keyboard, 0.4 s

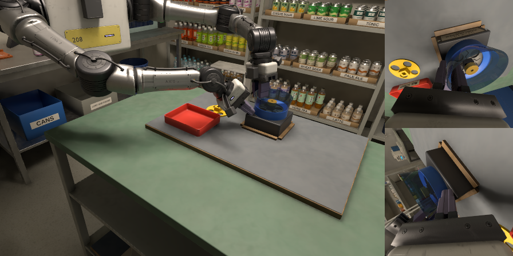R 196 385 769, 79 61 6, -60 80 -4, 0. L 240 351 823, 10 98 -17, 52 -20 -83, 15. Base. Camera 468, 1 51 86, 100 -2 0

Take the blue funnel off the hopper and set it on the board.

L> d1 r4 x15
